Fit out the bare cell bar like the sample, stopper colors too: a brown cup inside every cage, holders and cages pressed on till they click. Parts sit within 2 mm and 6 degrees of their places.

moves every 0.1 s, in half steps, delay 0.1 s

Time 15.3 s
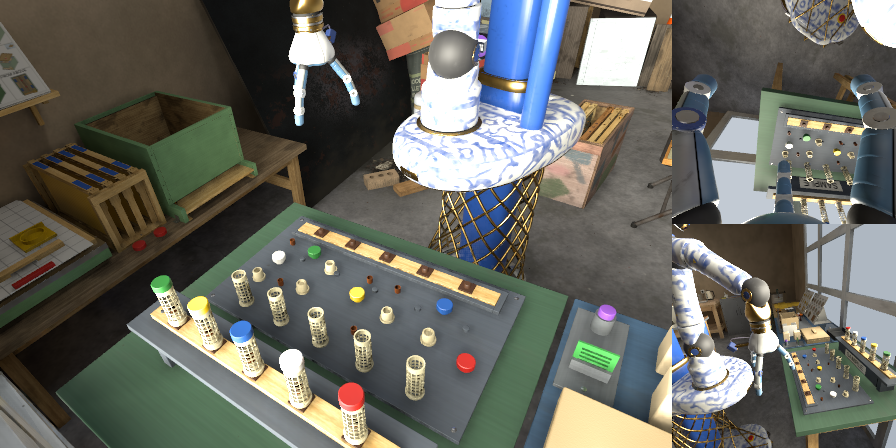C537 R480587468500600500558500419142t500418647i571541647m429541647e549492496

hold
R496504492500510500500t500506500i495497500m505497500
R490510480500524500500t500512500i490494500m510494500
R485514469503532499500t500511500i490494500m510494500
R484516467500534500500t500509499i491495499m509495499
R485516469500534500500t500506500i491495500m509495500
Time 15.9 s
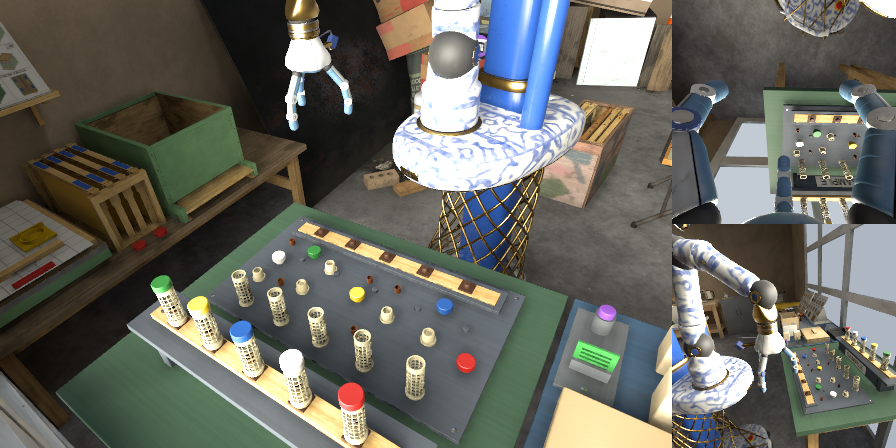C537 R478589463500600500543500410123t500430647i560535647m440535647e547493492

R487514472500534500500t500505500i490495500m510495500
R485514469499534502500t500506500i490494500m510494500
R485516469499534502500t500507500i490494500m510494500
R489510477500526500500t500508500i490494500m510494500
R495504490t500508500i490494500m510494500
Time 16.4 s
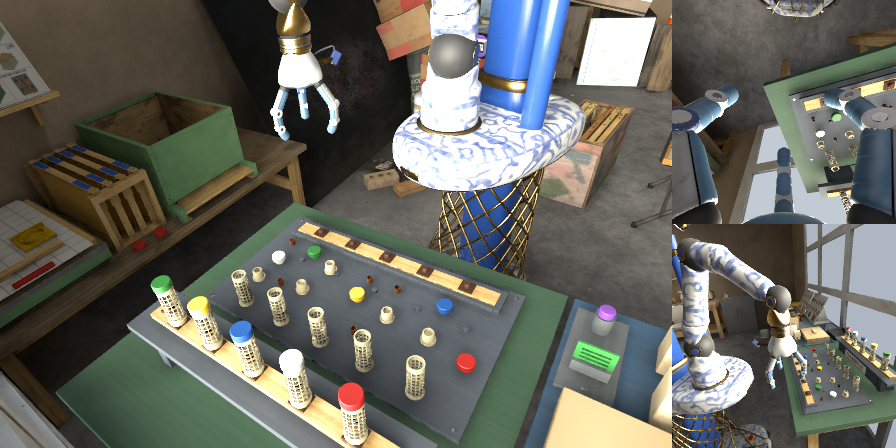C537 R474593455500600501512501401094t500440647i546526647m454526647e542495483

Rt500508500i490494500m510494500
Rt500508500i490494500m510494500
R500500500t500508500i489494500m511494500
Rt500511500i489494500m511494500
Rt500512500i490494500m510494500
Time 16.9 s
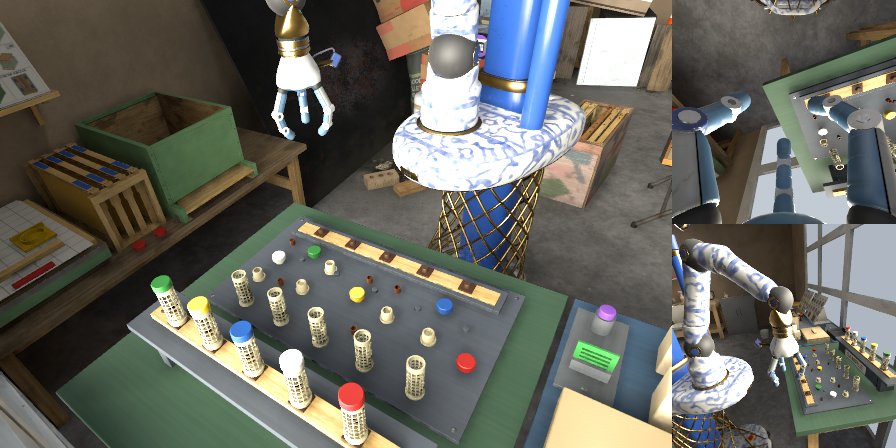C537 R474594454500600500510500401062t500453647i530517647m470517647e541496481

Rt500512500i495497500m505497500
Rt500512500i496498500m504498500 B500500501
Rt500504499i498499499m502499499 B503502509
Rt500507498i489494496m511494496 B509504524
Rt500503500i499500500m501500500 B515507540
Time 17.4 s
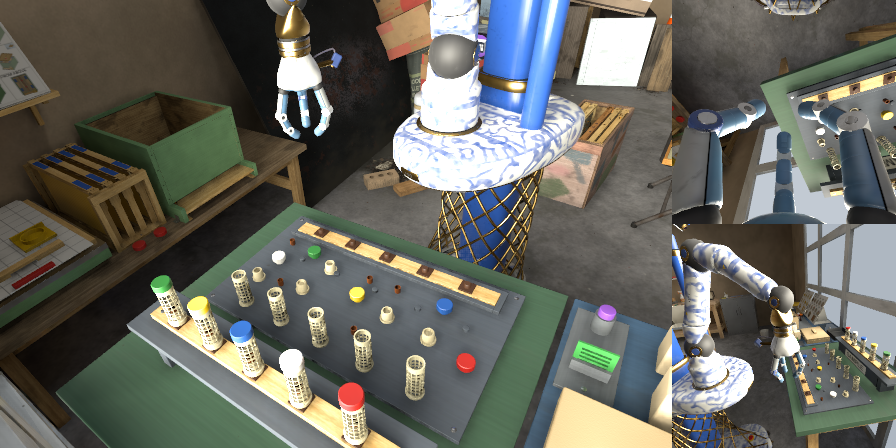C537 R474594452500600500512500401038t500469646i522513646m478513646e541496481

Rt500503501i502501501m498501501 B519510554
Rt500501501i504502501m496502501 B521511563
Rt500502500 B523512567
Rt500502500i501501500m499500500 B523512564
B520511557
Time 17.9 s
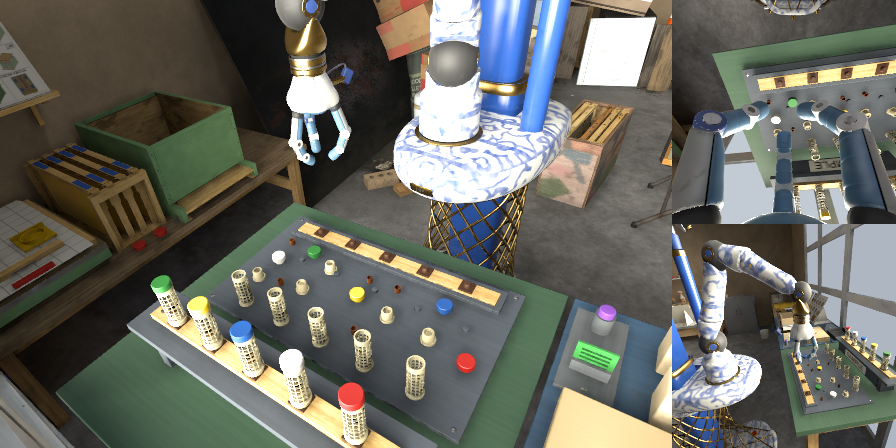C537 R484594421500600500533500406034t500473647i521512646m479512646e543496465

B516508546
B511505530
B505502514
hold
hold
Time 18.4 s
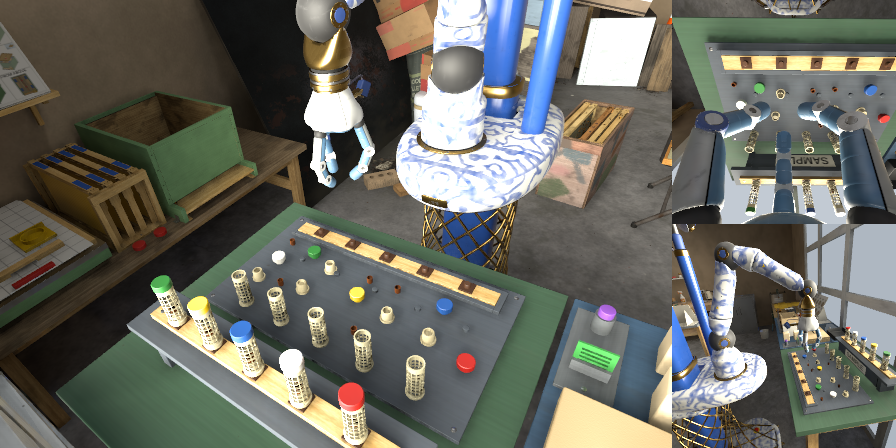C537 R492594405500600501544501410034t500475647i522513646m478512646e546496454

hold
hold
hold
R492532493500498500500
R483568483
